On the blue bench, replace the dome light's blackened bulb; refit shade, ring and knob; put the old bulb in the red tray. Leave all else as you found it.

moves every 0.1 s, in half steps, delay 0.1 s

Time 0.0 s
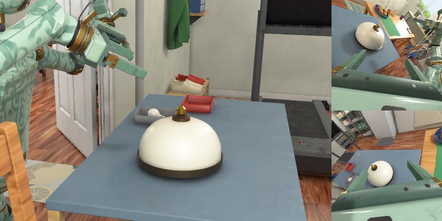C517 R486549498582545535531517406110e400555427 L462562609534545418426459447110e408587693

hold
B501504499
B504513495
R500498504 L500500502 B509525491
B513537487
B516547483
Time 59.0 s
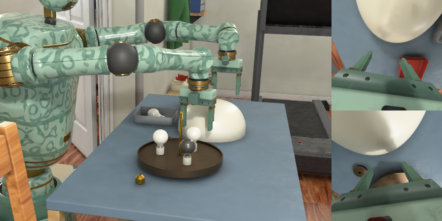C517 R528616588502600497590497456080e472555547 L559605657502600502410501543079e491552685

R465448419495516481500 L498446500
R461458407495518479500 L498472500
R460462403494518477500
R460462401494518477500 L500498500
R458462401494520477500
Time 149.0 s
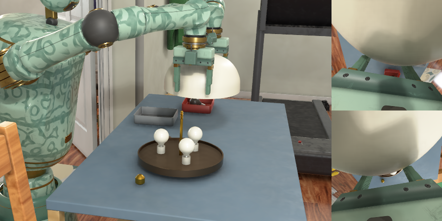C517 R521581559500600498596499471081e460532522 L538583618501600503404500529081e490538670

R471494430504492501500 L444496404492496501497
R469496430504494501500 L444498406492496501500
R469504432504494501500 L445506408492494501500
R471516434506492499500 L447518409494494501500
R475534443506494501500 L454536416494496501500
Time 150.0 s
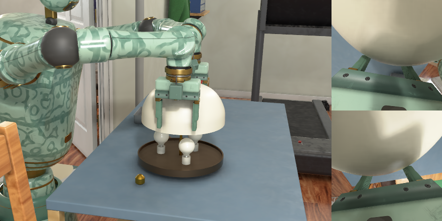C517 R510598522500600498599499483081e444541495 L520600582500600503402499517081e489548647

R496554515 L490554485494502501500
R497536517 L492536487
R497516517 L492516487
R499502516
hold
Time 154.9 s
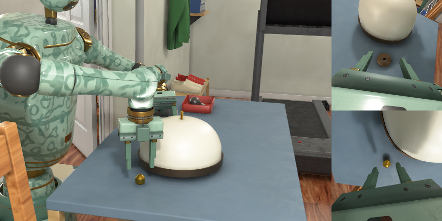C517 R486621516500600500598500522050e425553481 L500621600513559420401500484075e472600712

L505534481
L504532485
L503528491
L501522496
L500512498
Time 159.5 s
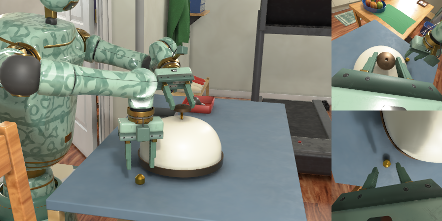C517 R486621516500600500598500522050e425553481 L514590550527559424406500467050e491582659

hold
L498502500
L498506500
L498510500
L498510500
L500510500
L500510502
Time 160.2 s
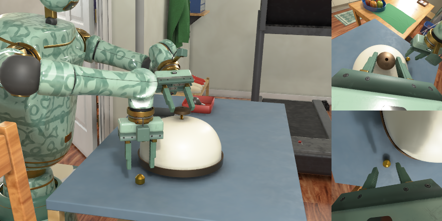C517 R486621516500600500598500522050e425553481 L514592550526559424406500467050e491584659

L500508502
L498508500
L498510500
L498510500
L500506502
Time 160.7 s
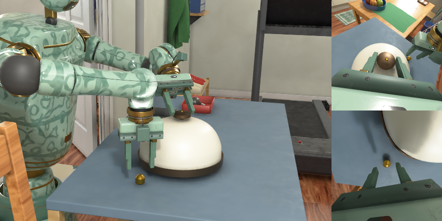C517 R486621516500600500598500522050e425553481 L514595550526559424405500467050e490586660

L500504502
L498504500
L498506500
L498504500
L500506500
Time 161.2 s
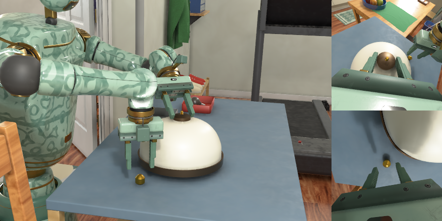C517 R486621516500600500598500522050e425553481 L514597550526559424406500467050e490587660

L500498500
hold
hold
hold
hold
hold
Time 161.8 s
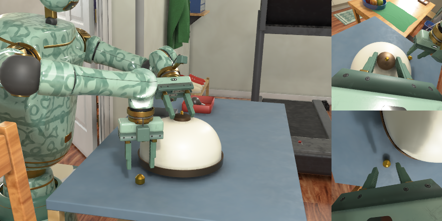C517 R486621516500600500598500522050e425553481 L514597550526559424406500467050e490587660

R500508500500500500497 L498498500500500500522
R498518500 L499496504
R498524500500500500497 L494480515
R498524500500500500494 L490464528
R500522500 L484452541
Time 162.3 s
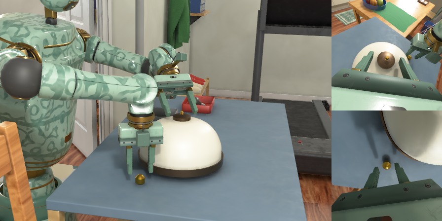C517 R486625516500600500598500522041e426554481 L513594552527559424406500467072e490586661

R500522500500500500497 L480448552
R500522500 L478452562
R500518500 L475460571500502500503
R498510500 L472468579
R498502500500500500483 L471480586500500502500
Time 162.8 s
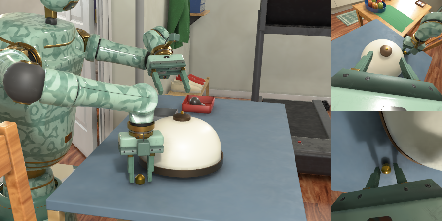C517 R487631516500600500597500522038e427556481 L508582568527559424405501467075e493580674

L471490586
L472498581
L476500567
L483500547
L490500524
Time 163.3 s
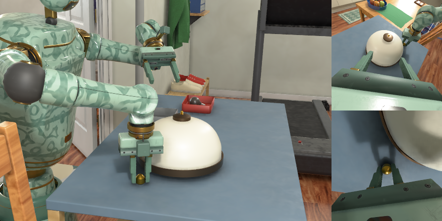C517 R487631516500600500597500522025e427557481 L501580588527559424406500467075e489580693

R500500500
hold
L500500500
R500494500
R500474500
R500448502500498498500
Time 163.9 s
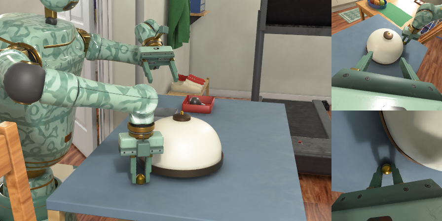C517 R487631516500600500597500522025e427557481 L500580590526559424406500467075e488581696

R503428508500494500500
R508416513500492500500
R513410518500486500500
R518408523500480500500
R523408533500474502500
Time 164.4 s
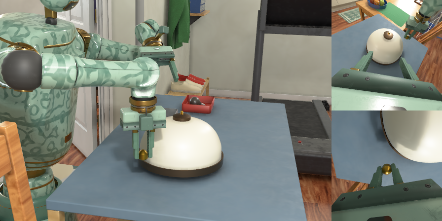C517 R489612518501600500596499529025e427549482 L500580590526559424406500467075e488581696

R528406538498468500500
R531408540498466500500
R531408544500464500500
R536414547500460500500
R543422554500456500500
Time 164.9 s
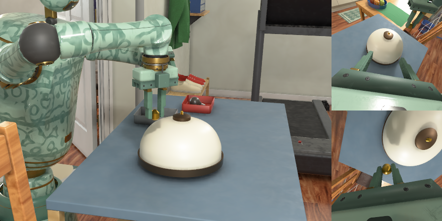C517 R496587528500600500583500555025e435536491 L500580590526559424406500467075e488581696

R551442565500446500500
R556466572500440500500
R556494570502440500500
R551518563502446498500
R533534541500462498500
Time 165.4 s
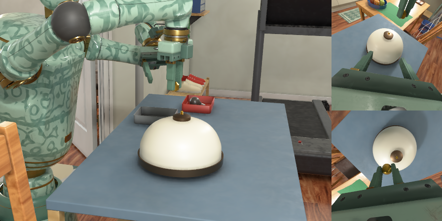C517 R509574546499600500547500588025e449527508 L500580590526559424406500467075e488581696

R518536521500480498500
R505524507
hold
hold
hold
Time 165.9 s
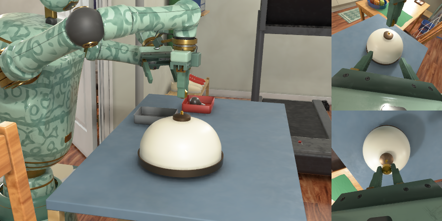C517 R514581552500600500530500595025e454530513 L500580590526559424406500467075e488581696

hold
hold
R498512498
R498526498
R498532498
R498528500
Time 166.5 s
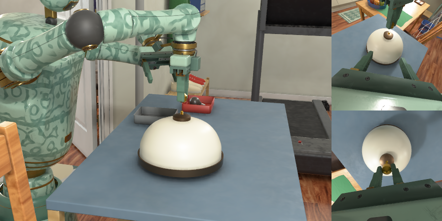C517 R514585551500600500530500595025e454532512 L500580590526559424406500467075e488581696

R498522500
R498516500
hold
hold
R498498500
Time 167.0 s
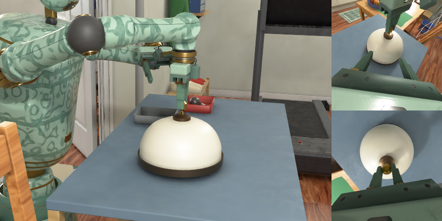C517 R514590551500600500530500595025e455535511 L500580590526559424406500467075e488581696

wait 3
R498500500
hold
R500502500
R500504500
R498504500
R498504500
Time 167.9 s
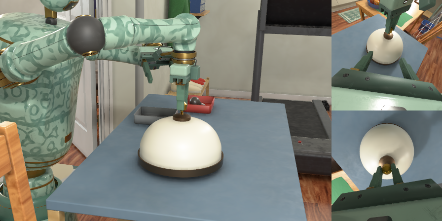C517 R514590551500600500530500595025e455535511 L500580590526559424406500467075e488581696

R498504500
R498504500
R498504500
R498506500
R500506500
